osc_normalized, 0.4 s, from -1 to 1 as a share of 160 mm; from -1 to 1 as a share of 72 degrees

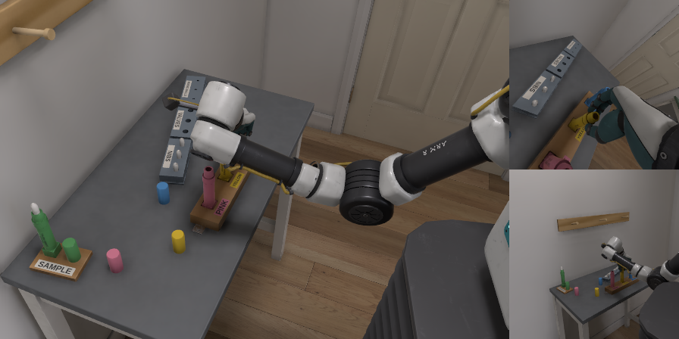R 477 -415 124, 0 0 -100, -11 -99 0, 19, tips 15 30 124, 24 65 126, 6 63 125, -10 43 56, -22 42 51. Base. Camera 377 353 833, 3 -71 -71, -99 -10 5

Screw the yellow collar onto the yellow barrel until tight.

[0.001, -0.002, -0.005, 0.000, 0.000, 0.000, 0.45, -0.009, -0.081, 0.012, 0.006, 0.061, 0.007, 0.000, 0.043, 0.003, 0.001, -0.002, 0.008, 0.000, 0.000, 0.000, 0.000, 0.000, 0.000]
